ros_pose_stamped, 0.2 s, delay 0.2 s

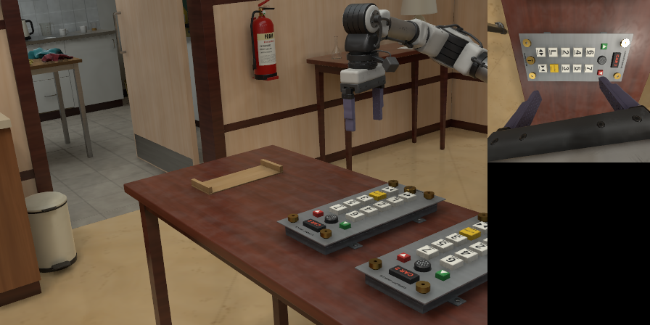R 682 -171 243, -1 1 -100, 89 46 -1, 100. Base. Camera 1336 1007 585, -28 -91 -30, -95 32 -8
pose: {position: {x: 0.6823, y: -0.1707, z: 0.2430}, orientation: {x: -0.517, y: -0.856, z: 0.000, w: 0.006}}
gripper: {position: 0.0997}
base: {forward: 0.0000, left: 0.0000, turn_left: 0.000}

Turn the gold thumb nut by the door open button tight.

pose: {position: {x: 0.7052, y: -0.1753, z: 0.2616}, orientation: {x: -0.518, y: -0.856, z: 0.000, w: 0.003}}
base: {forward: 0.0000, left: 0.0001, turn_left: 0.000}
